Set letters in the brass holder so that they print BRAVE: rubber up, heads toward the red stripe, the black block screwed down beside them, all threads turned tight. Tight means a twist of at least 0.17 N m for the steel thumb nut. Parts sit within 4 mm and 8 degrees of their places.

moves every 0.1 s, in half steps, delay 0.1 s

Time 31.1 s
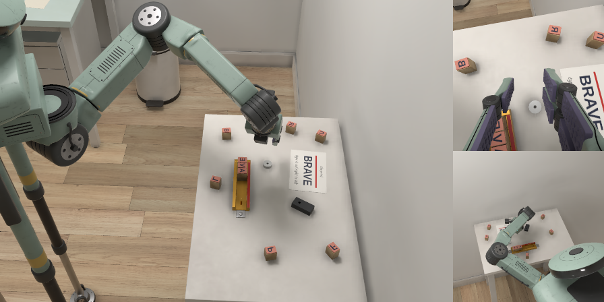C547 R539741498516583553595500470038e463677525

R572518590502524498500
R564526578500522498500
R548530558500516498500
R530528538
R516518518500504498500
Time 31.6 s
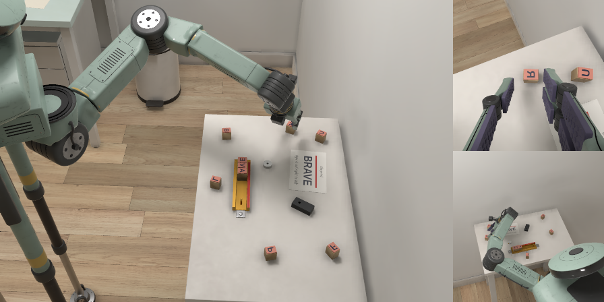C547 R553747515524583550590500456038e461683530

hold
hold
hold
hold
R503512505
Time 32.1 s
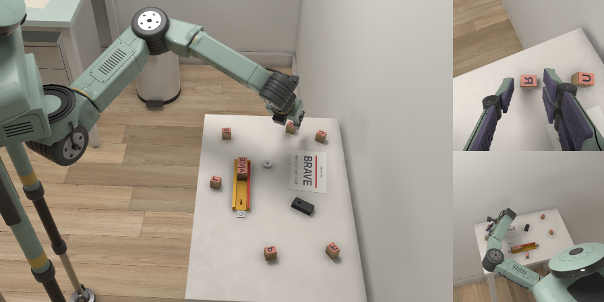C547 R554747516525583550589500455038e461684530

R506526510
R508532512
R506530512
R504522509
R503512505
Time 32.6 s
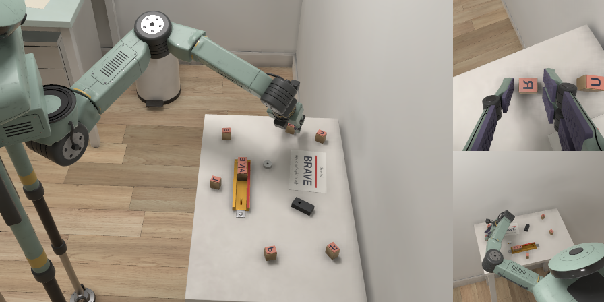C547 R556754519525583550589500455038e462688531

R502504502
hold
R500500500500500500484
hold
hold
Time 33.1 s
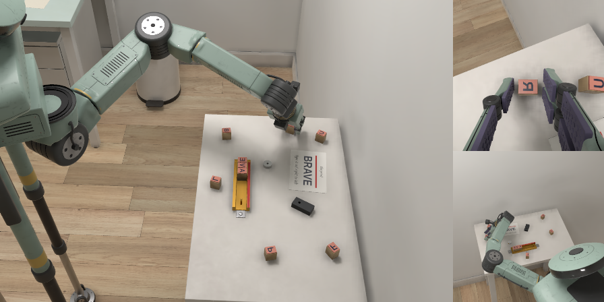C547 R556755519525583550589500455032e462688531

hold
hold
hold
R500500500500500500496
hold
hold
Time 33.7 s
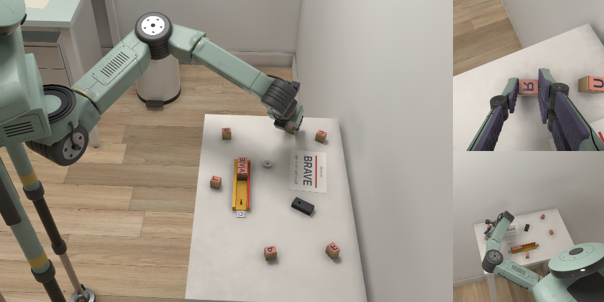C547 R556755519525583550589500455025e462688531

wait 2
R500476500
R497450497
R487436485500496500500
R475440464500492500500
R455448435500486500500
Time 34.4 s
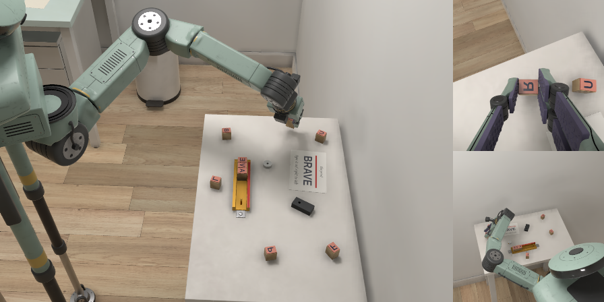C547 R554745517525583551590500457025e460682529

R438460410502480502500
R429474398502476502500
R426486391500474502500
R427496395500474502500
R426502393500474502500
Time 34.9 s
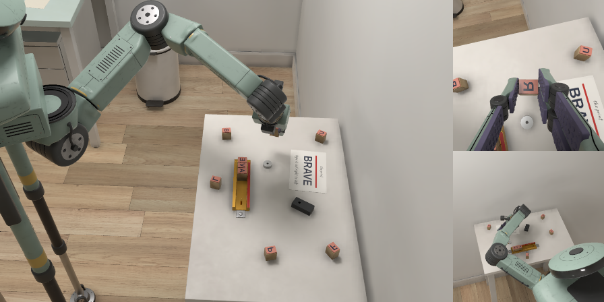C547 R538737493515582555596499474025e465675522

R426510393500474502500
R427520395500476502500
R441534415500482502500
R455546437500486502500
R476552468e525530487
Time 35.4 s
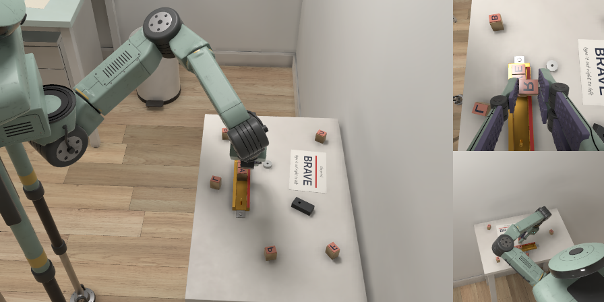C547 R520742469505582557600500492025e475676511

R492548488e517530498
R498530498
R500512500
hold
hold
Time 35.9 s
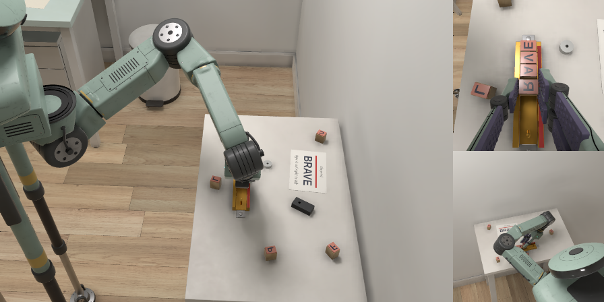C547 R518750466503582557600500494025e477680510

hold
R500502502
R499506504
R499510504
R502512502
R502512502
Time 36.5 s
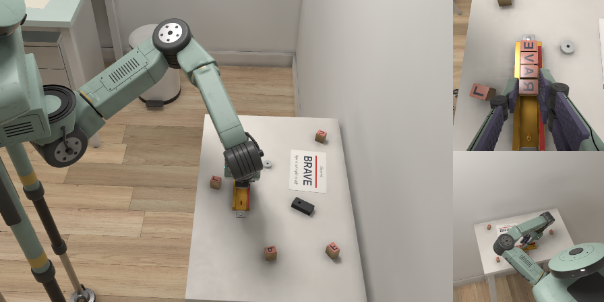C547 R518751467503582557600500495025e477681511

R500512502
R499508504
R501504504
hold
hold
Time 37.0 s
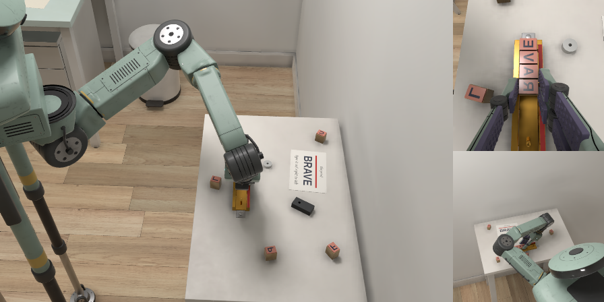C547 R518753467503582557600500494025e477682511

hold
R500500500500498500510
R500500500500498500508
hold
hold
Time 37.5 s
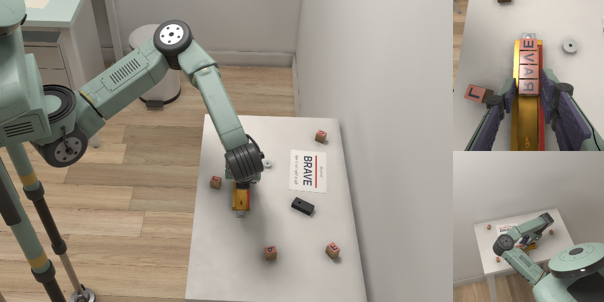C547 R518753467502582557600500495033e477682511

hold
hold
R500480500
R499460504
R496452518
R489458539498498500505
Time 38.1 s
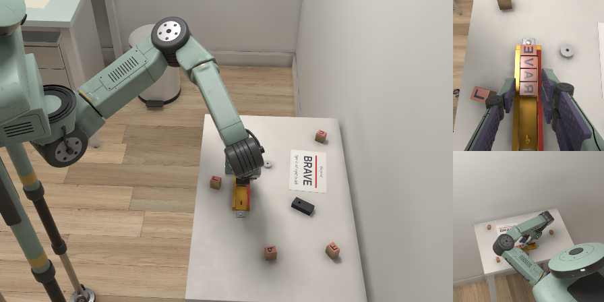C547 R518747469502583556600500495033e475678512

R484468570498494500500
R478480598498490500500
R475492611496488501500e422498573
R472502615496488501500e418506572
R475512609496490499500e422510562
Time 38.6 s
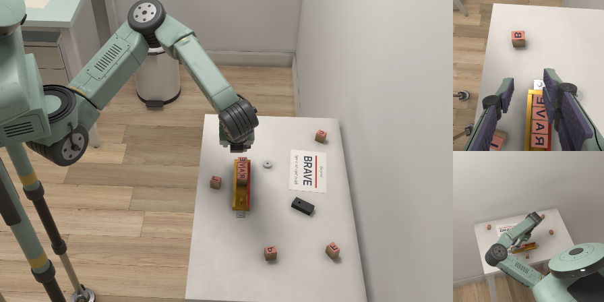C547 R513743493498584553600500503038e457676529

R476518597498492500500e431510550
R483522574500494500500
R489524547
R495516521
R499504506500500500500
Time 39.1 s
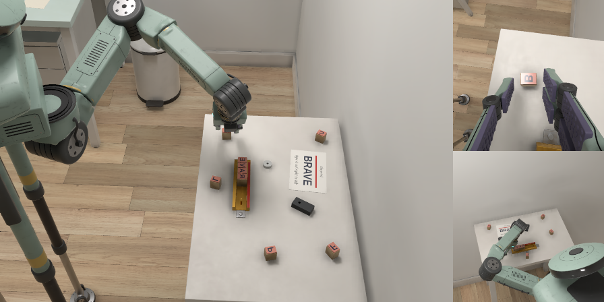C547 R509748510496585552600500508038e445678537

hold
R500500500
R500502500
R501514504
R502524511
